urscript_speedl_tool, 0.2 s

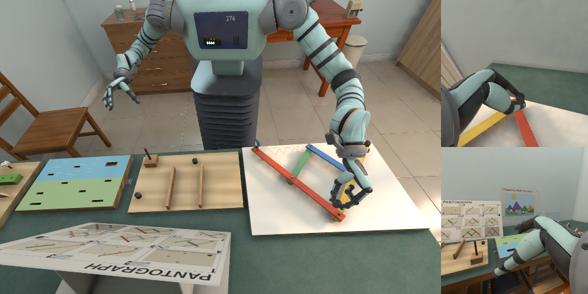R -376 422 596, 45 57 -69, -61 -37 -70, 81, tips 13 -10 103, 18 89 104, 3 90 105. L 265 487 224, -51 76 -41, -63 -1 77, 6, tips 13 -25 104, 13 -49 105, 5 -38 52. Base. Camera 1380, -5 75 66, 100 7 0

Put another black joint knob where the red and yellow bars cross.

speedl(in_tool([0.000, 0.000, 0.000, 0.00, 0.00, 0.00]), a=5) # right
rq_move(0) # right
set_thumb([0.000, 0.000, 0.000]) # right
set_index([0.000, 0.000, 0.000]) # right
set_middle([0.000, 0.000, 0.000]) # right
speedl(in_tool([-0.062, -0.075, 0.038, 0.14, -0.01, -0.11]), a=5) # left
rq_move(255) # left
set_thumb([0.000, 0.000, 0.000]) # left
set_index([0.000, 0.000, 0.000]) # left
set_middle([0.000, 0.000, 0.000]) # left
set_base([0.000, 0.000, 0.00])
